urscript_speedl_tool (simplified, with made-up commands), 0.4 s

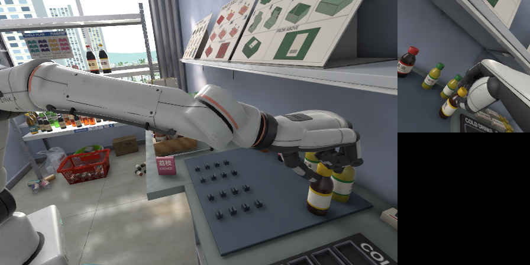R 249 254 351, 49 87 9, 85 -50 16, 25, tips 21 41 177, 34 87 178, 9 88 178, -14 57 93, -30 56 84. Base. Camera 1219, -3 39 92, 100 8 0

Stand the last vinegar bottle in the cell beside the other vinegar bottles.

speedl(in_tool([0.001, 0.001, -0.004, 0.00, 0.00, 0.00]), a=5)
rq_move(242)
set_thumb([0.001, 0.029, -0.007])
set_index([-0.003, -0.019, -0.006])
set_middle([0.000, -0.018, -0.006])
set_ring([0.000, -0.001, -0.018])
set_little([0.003, 0.003, -0.016])
set_base([0.000, 0.000, 0.000])
